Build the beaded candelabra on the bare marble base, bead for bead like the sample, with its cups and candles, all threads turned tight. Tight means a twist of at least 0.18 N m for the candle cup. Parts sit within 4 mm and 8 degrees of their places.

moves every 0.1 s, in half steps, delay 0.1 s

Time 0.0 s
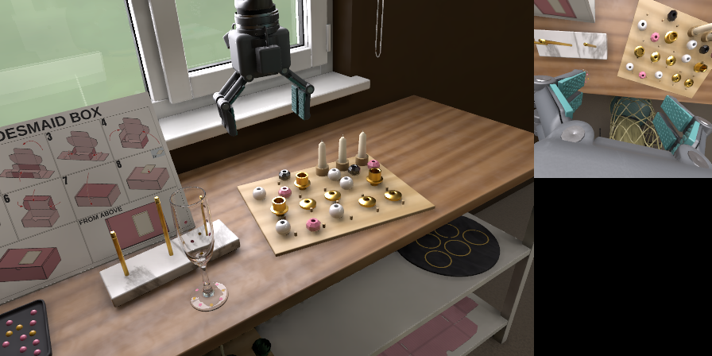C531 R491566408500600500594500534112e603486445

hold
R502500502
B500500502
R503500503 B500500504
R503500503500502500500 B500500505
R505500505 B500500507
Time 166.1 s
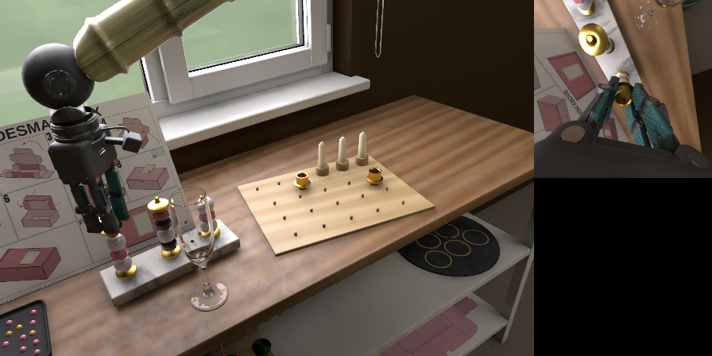C531 R424593386499600500466500406024e529492426

R500498500500604500500
R500496500500606500500
R500496500502604500500e492460461
R500496500500604500500
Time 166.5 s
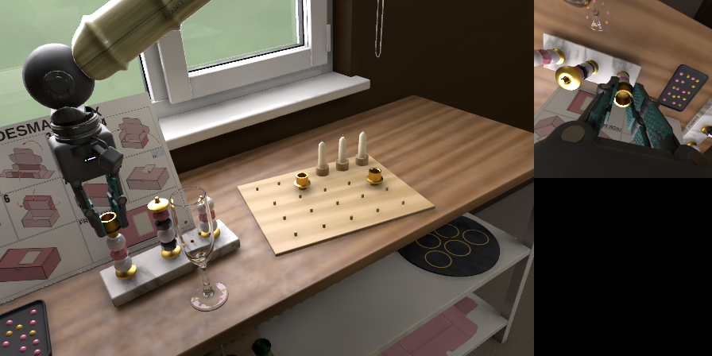C531 R424593386500600500409499459024e528485419

R500496500500606500500
R500496500500606500500
R500496500500604500500
R500496500500594500500
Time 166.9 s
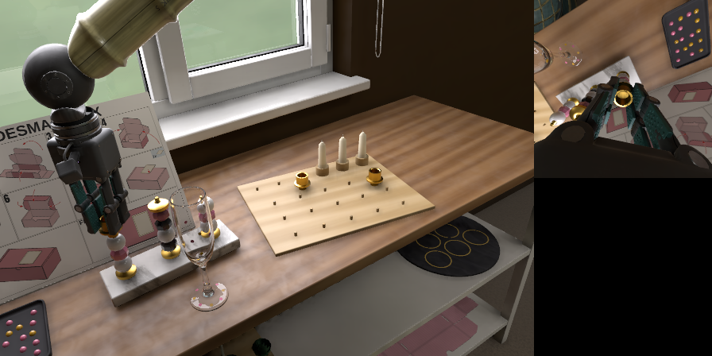C531 R424593386500600500407500537024e526478411

R500496500500556500500e495476468
hold
hold
hold
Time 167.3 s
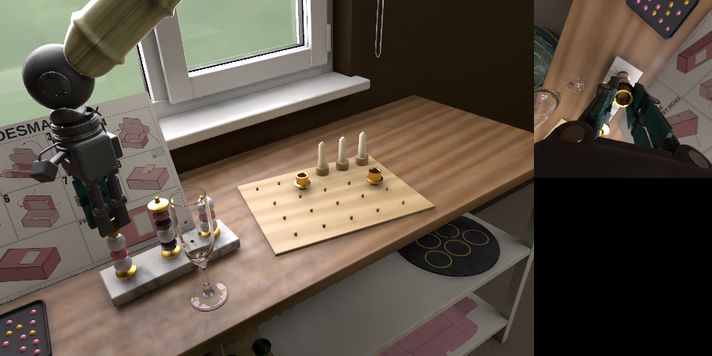C531 R424593386500600500425500567024e525475407

hold
R498496500500500500513
hold
hold
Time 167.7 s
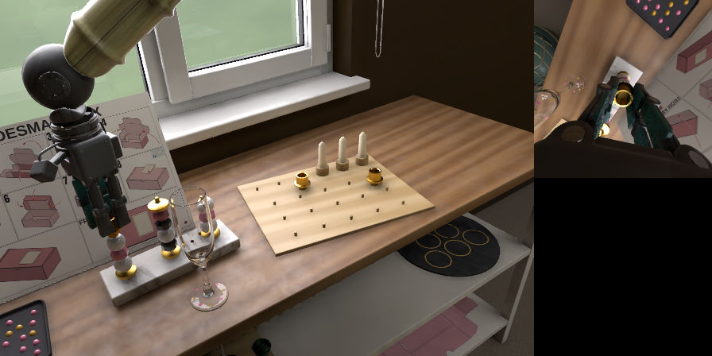C531 R424593386500600500426500567031e525475407

hold
R502500500500490500500
R502500500500452500500
R502500500500414500500
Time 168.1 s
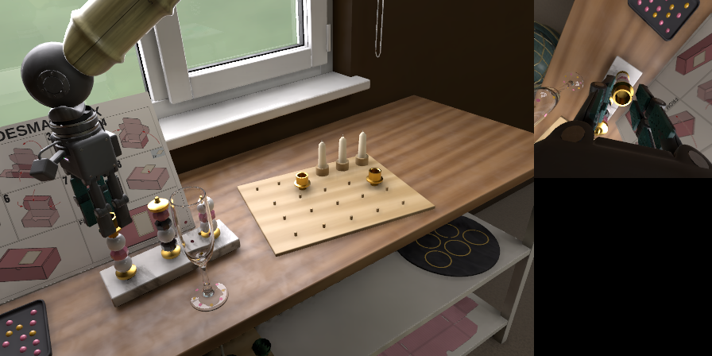C531 R424593386500600500420500561037e526475408

R500502498500398500500
R500502500500396500500
R502502498502396500500
R500500498500394500500
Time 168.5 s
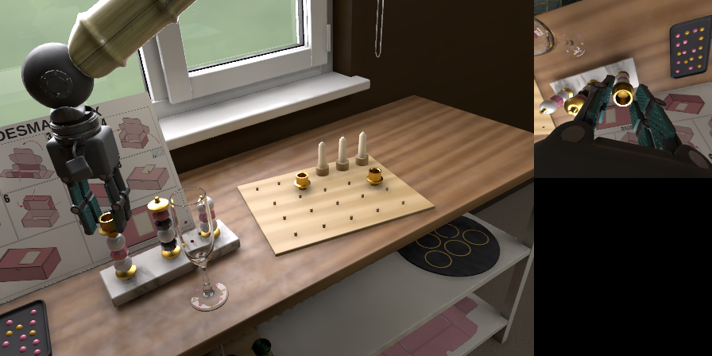C531 R424593386500600500401500489037e527482417

R500500498500394498500
R500500500500394500500
R500500498500396500500e505526521
R502500500500396500500
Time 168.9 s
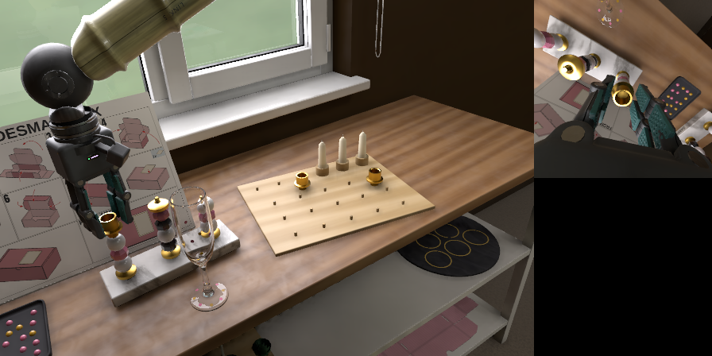C531 R424593386500600500447500415037e529491425

R500500500500396500500
R500502500500396500500
R500500500500396500500
R502500498500396498500
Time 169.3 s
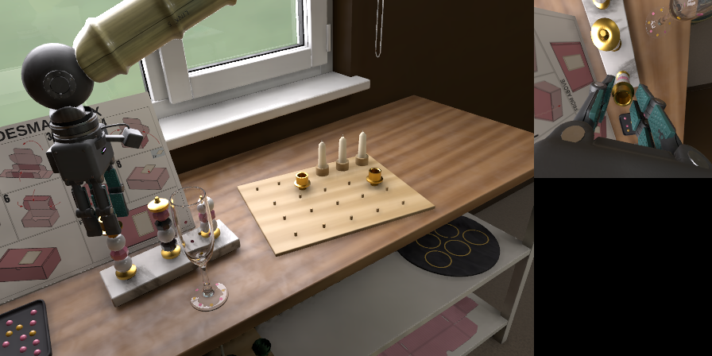C531 R424593386500600500523500403037e530498430

R502500498500394500500
R500502498500394500500
R500500500500396500500
R500500500500396500500
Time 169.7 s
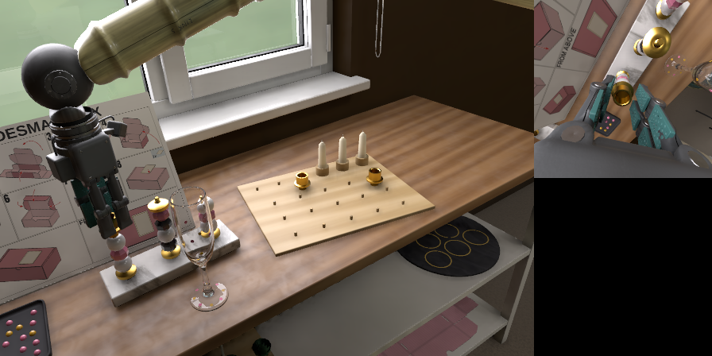C531 R424593386500600500581500441037e530503432

R500500500500396500500
R500500500500396500500
R500500498500394500500
R500500498500396500500
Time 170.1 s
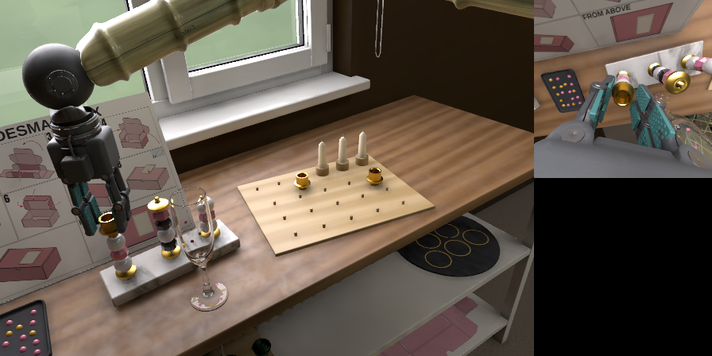C531 R424593386499600500599501516037e531508435

R500500500500398500500
R502500500500400500500
R502500500502400500500
R500500500502400500500
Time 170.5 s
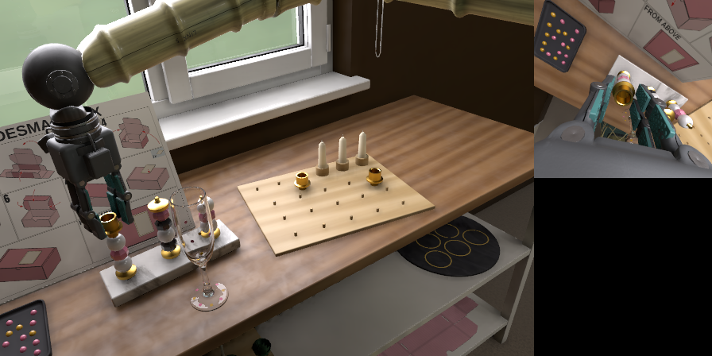C531 R424593386500600500559500581037e531512436

R500500498500400500500
R500500500500404500500
R500500500500434500500
R500498498500474500500
